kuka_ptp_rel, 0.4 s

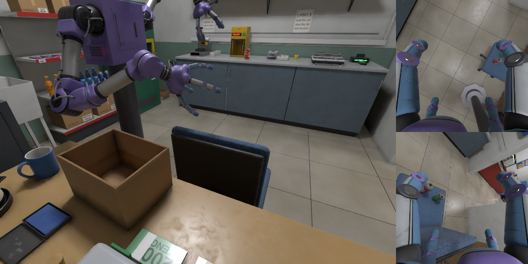R joints 2 33 120 84 -73 68, 607 -203 1035, 62 61 -49, 77 -60 23, 195, tips 0 -110 179, 110 0 179, 0 109 179, -109 0 179. L joints 17 126 130 -96 80 -11, 466 414 1261, 40 15 -90, 84 -45 30, 195, tips 0 110 179, 110 0 179, 0 -110 179, -110 0 179. Camera 855 -1005 1283, -28 83 -48, 95 32 -1

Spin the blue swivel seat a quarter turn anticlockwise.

R: PTP_REL {A1 3.27, A2 -3.95, A3 -1.66, A4 4.62, A5 -12.70, A6 0.49}
L: PTP_REL {A1 -0.07, A2 0.08, A3 -0.04, A4 0.08, A5 -0.11, A6 0.01}
